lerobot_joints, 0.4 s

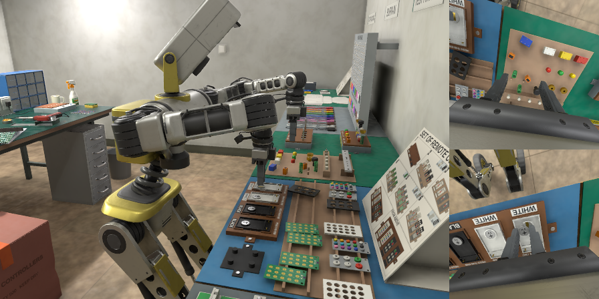R joints 101 -17 -103 90 -79 74 -80, 273 157 845, 0 0 -100, -7 100 0, 21. L joints 87 86 -73 117 96 -103 37, 341 386 944, 0 0 -100, -8 100 0, 63. Torso joints 329. Base. Camera 518 -908 1300, -32 90 -30, 94 33 -1
{"right_j1.pos": 101.1, "right_j2.pos": -17.2, "right_j3.pos": -103.5, "right_j4.pos": 90.1, "right_j5.pos": -78.7, "right_j6.pos": 73.6, "right_j7.pos": -79.5, "right_grip.pos": 19, "left_j1.pos": 87.3, "left_j2.pos": 85.5, "left_j3.pos": -73.0, "left_j4.pos": 116.9, "left_j5.pos": 96.4, "left_j6.pos": -102.8, "left_j7.pos": 36.9, "left_grip.pos": 58, "t1.pos": 329.2, "forward.pos": 0.0, "left.pos": 0.0, "turn_left.pos": 0.0}

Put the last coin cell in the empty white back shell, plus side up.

{"right_j1.pos": 100.0, "right_j2.pos": -18.9, "right_j3.pos": -104.2, "right_j4.pos": 88.2, "right_j5.pos": -79.5, "right_j6.pos": 72.9, "right_j7.pos": -79.6, "right_grip.pos": 18, "left_j1.pos": 87.3, "left_j2.pos": 85.6, "left_j3.pos": -73.0, "left_j4.pos": 116.9, "left_j5.pos": 96.4, "left_j6.pos": -102.7, "left_j7.pos": 36.9, "left_grip.pos": 57, "t1.pos": 329.2, "forward.pos": 0.1, "left.pos": 0.0, "turn_left.pos": 0.0}
